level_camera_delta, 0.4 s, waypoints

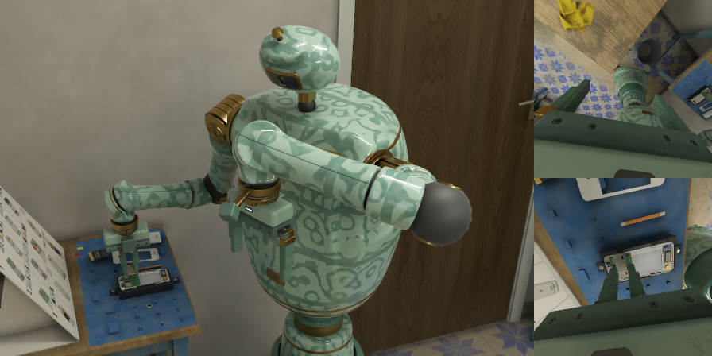R -367 1010 1464, 0 100 0, 95 0 31, 18. L -15 638 952, 0 100 0, -69 0 72, 110. Base. Camera 1074, 0 45 89, 100 1 0

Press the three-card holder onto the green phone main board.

R513511483500500500497 L500500500 B500500500
